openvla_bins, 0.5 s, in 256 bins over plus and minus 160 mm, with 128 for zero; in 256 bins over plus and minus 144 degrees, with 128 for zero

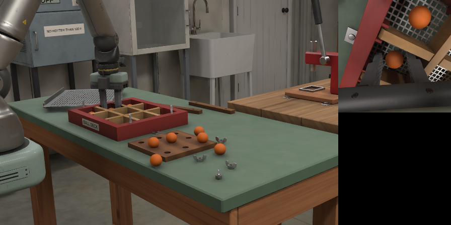R -183 -6 1502, 5 97 23, 93 4 -36, 37. Base. Camera 369, -5 -97 -24

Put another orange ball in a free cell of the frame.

151 81 92 128 130 128 104 128 128 128
